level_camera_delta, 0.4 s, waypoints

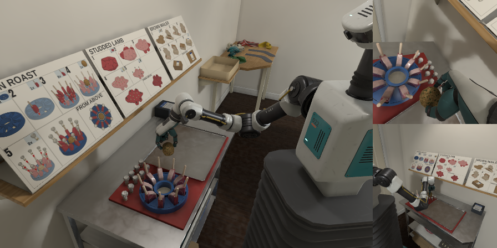R -66 702 896, 14 99 -3, -98 13 -16, 31, tips 15 15 124, 15 77 125, 7 44 63, -10 42 56, -22 42 51. Base. Camera 884, 2 54 84, 100 -3 0

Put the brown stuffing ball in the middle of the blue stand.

R490516390498456512485t501515498i501485498m500501499r500501499l501499501 B500500500
